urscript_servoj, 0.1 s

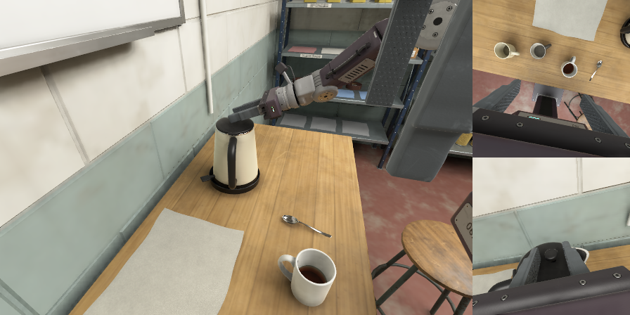R joints 28 49 88 -59 -34 40, 681 -373 241, 91 7 -41, 7 -100 0, 42. L joints -20 25 40 0 115 20, 402 62 469, 0 0 -100, 0 -100 0, 110. Torso joints 760. Camera 469 269 555, 26 -78 -57, -95 -31 -1
servoj([0.4862, 0.8516, 1.5434, -1.0257, -0.6015, 0.6924]) # right
rq_move(157) # right
servoj([-0.3499, 0.4277, 0.7015, -0.0007, 2.0113, 0.3505]) # left
rq_move(0) # left
set_torso([0.760])

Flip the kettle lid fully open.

servoj([0.4862, 0.8521, 1.5424, -1.0278, -0.6009, 0.6952]) # right
rq_move(208) # right
servoj([-0.3496, 0.4296, 0.6992, -0.0005, 2.0124, 0.3502]) # left
